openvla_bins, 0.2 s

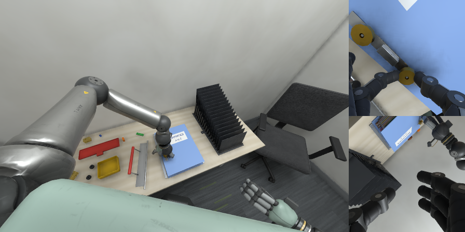R 309 288 485, -56 -43 71, -71 -19 -68, 32, tips 0 -26 145, 23 23 147, 0 24 147, -23 24 146. L -56 247 737, -1 64 77, 90 34 -27, 17, tips 0 18 144, 23 -79 145, 0 -17 145, -23 -77 145. Base. Head 10 50. Camera 797, 0 -64 -77

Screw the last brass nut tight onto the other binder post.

128 128 128 128 128 128 65 128 128 128 128 128 128 128 128 128 128 128 128 128 128 128 128 129 129 4 128 133 131 128 128 128 128 121 134 128 128 128 128 128 128 128 128
